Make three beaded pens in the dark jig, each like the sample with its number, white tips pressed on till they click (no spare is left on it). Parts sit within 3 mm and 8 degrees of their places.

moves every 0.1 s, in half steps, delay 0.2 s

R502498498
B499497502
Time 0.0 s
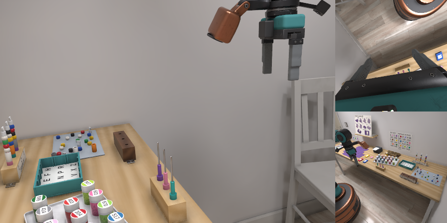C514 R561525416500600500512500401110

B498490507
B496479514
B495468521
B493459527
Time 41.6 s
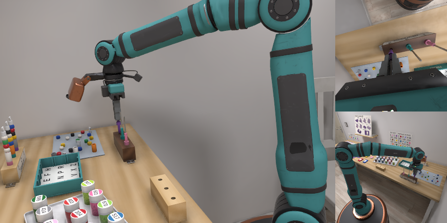C514 R450571498500600500533500406007

R504522501
R502514501
R503510499
hold
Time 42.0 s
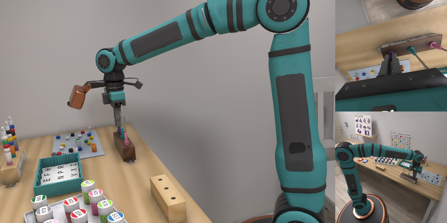C514 R450576498500600500533500406007

R503500499500502500519
R502498501
hold
hold
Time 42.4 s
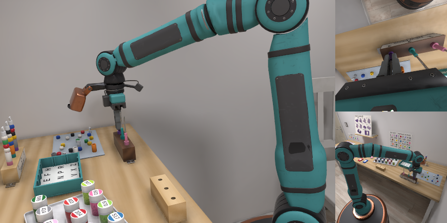C514 R450577498500600500532500405025

hold
hold
R503482499
R503464499499498502500
R503434499
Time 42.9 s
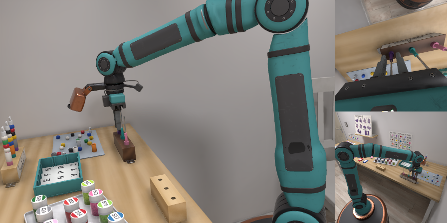C514 R450577498500600500532500405026

R502410501
R497400497500502500500
R486406491500506500500
R464436477500514500500
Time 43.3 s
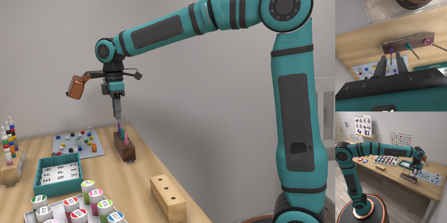C514 R450562498499600500533500405026

R440468465500520500500
R422508455501528498500
R411534452500534500500
R410556450500538500500
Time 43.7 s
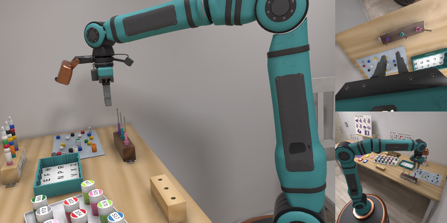C514 R440555493500600500521500402026

R414564453500538502500
R424574455500536502500
R435580461500532502500
R453580472500524500500
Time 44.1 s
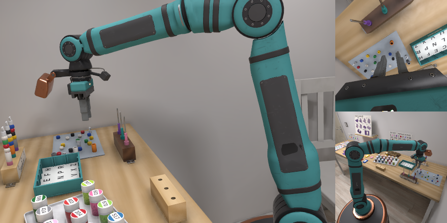C514 R423567484500600500496500400026

R470572483500514500500
R487554492
R495536495
R500518498
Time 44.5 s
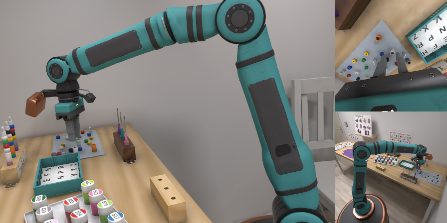C514 R415582480501600500484500401026

hold
hold
hold
hold
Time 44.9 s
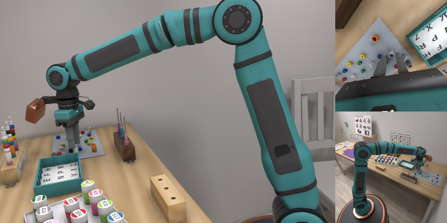C514 R415584479500600500485500401026

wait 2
R502504500
R502514500
R502522500
R502526500
R502522500
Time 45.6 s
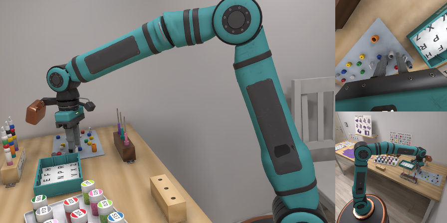C514 R415587479500600500485500401026

R502516500
R502508500
hold
hold
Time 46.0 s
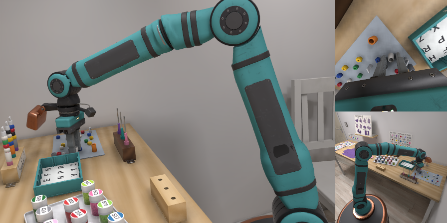C514 R415591479500600500485500401026

R502496500498500502484
hold
hold
hold
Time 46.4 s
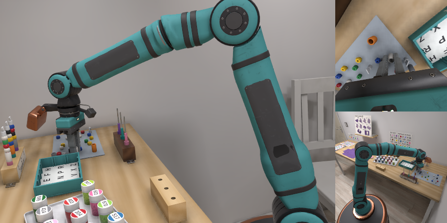C514 R415591479499600500485500401015

hold
R504498499
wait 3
R502482500
R506466499
R520442497502494500500
R535426492502488500500
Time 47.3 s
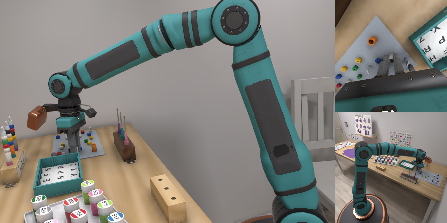C514 R415589479499600500485499401015

R557414488500478500500
R573416485500472500500
R587422483500468500500
R594430481500466498500
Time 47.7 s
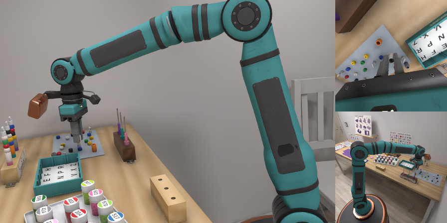C514 R422576478499600500495500400015

R597434480500466498500
R596436480500466498500
R596436481500470500500
R591442482498474500500
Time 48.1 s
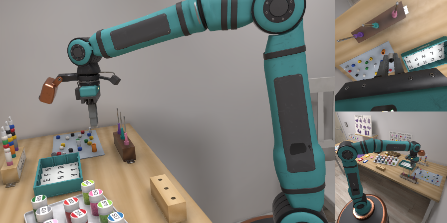C514 R440563474500600501517501401015

R580456485498482500500
R567472487
R545494492
R525508494
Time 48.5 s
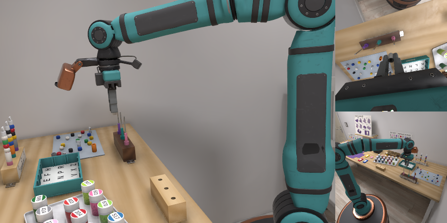C514 R456553471499600500532500405015

R511512498
hold
hold
hold
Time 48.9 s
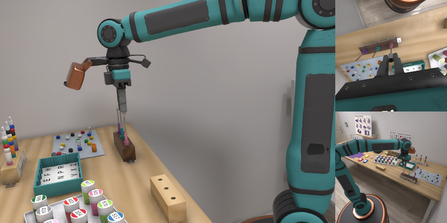C514 R460555470500600500533500405015

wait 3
R500508500
R500522500
R500534500
R503540499
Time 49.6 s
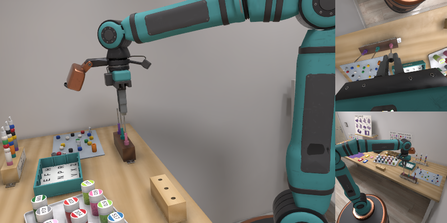C514 R460557470500600500532500405015

R503540499
R503538499
R502534501
R502528501
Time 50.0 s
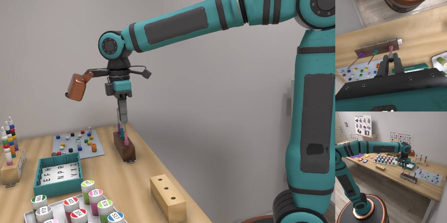C514 R460565470500600500532500405015

R502522501
R503518499
R503514499
R503510499
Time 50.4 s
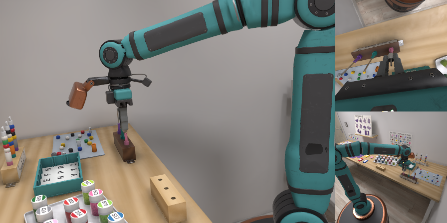C514 R460570470500600500532500405015

hold
hold
hold
R504508501
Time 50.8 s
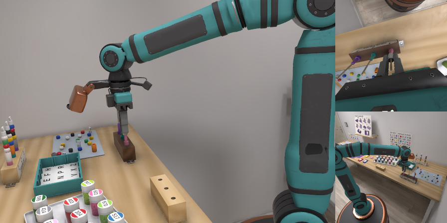C514 R460571470500600500532500405015

R502518501
R502524501
R503522499
R503516499
R503512499
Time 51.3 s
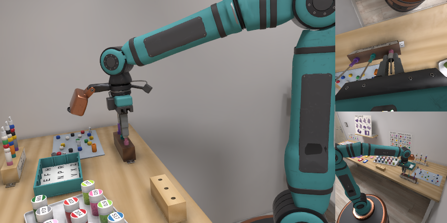C514 R460575470500600500532500405015

hold
R502502501500500500512
hold
hold
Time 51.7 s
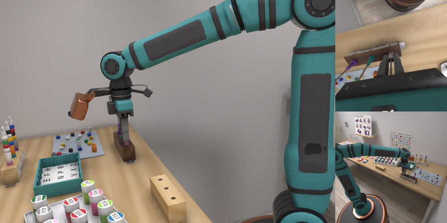C514 R460577470500600500532500405015

hold
hold
hold
R503482499
R503462499
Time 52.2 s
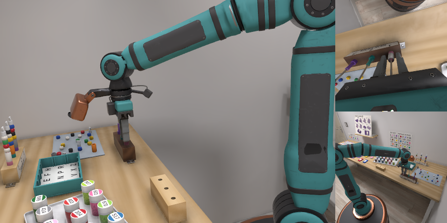C514 R460578470500600500532500405027

R504430499
R502406501
R501388503
R495382509
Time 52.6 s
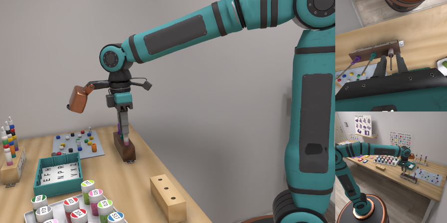C514 R460567470500600500532500405027

R482394521500498500500
R465418535
R446462553
R431500569
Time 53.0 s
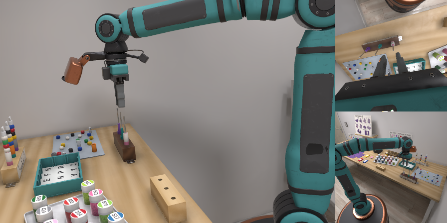C514 R456547474500600500533500406027

R426536578
R427554576
R427562574
R427562574
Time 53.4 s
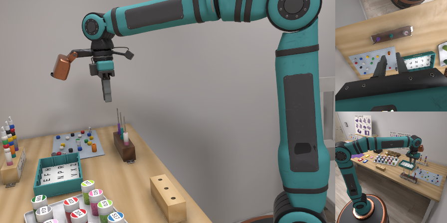C514 R442551487500600499533499406027

R427562576
R429562575
R428562572
R428562572
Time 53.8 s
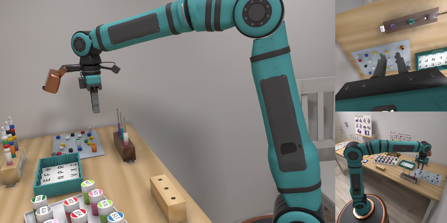C514 R428564501500600499533499406027

R428562572
R430560571
R439554563
R449544554
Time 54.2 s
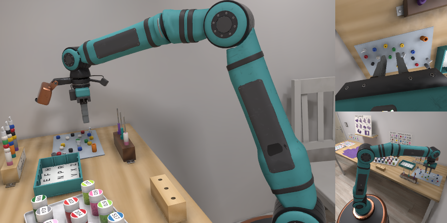C514 R414576515500600499533499406027

R463530538
R476518526
R489508513
R498500506
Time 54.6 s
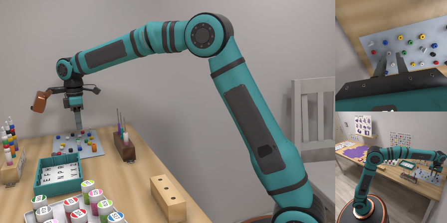C514 R406583523500600500533499406027

hold
hold
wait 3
R503506499
R503518499
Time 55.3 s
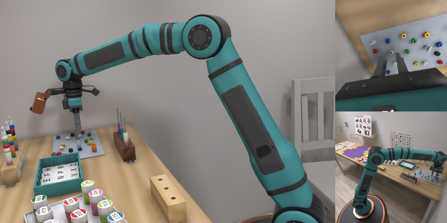C514 R405584524500600500533500406027

R502528501
R502534501
R502528501
R503520499
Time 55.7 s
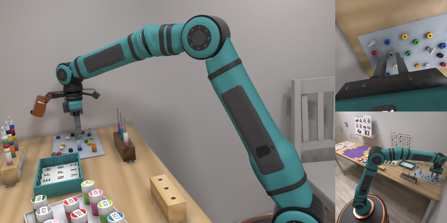C514 R405589524500600500533500406027

R503508499
hold
hold
R502496501502502501473
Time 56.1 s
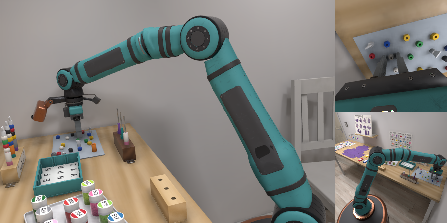C514 R405592524500600500533500406027

hold
R503498499500500500500
R504498499
hold
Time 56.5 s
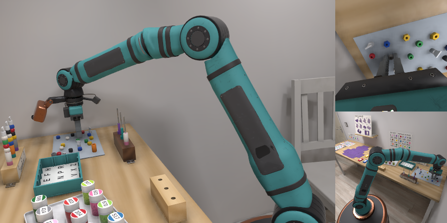C514 R405592524500600500533500405014

hold
hold
R503482499
R508464494
R522442478
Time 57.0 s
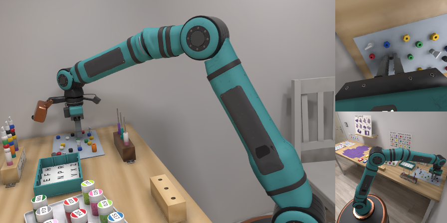C514 R405592524500600500533500406014

R541430461
R560428443
R573434430
R579440424
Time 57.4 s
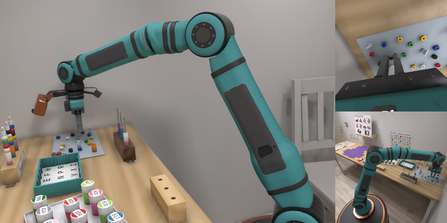C514 R410582519500600500533500406014

R580444422
R580446422
R580446422
R580444422
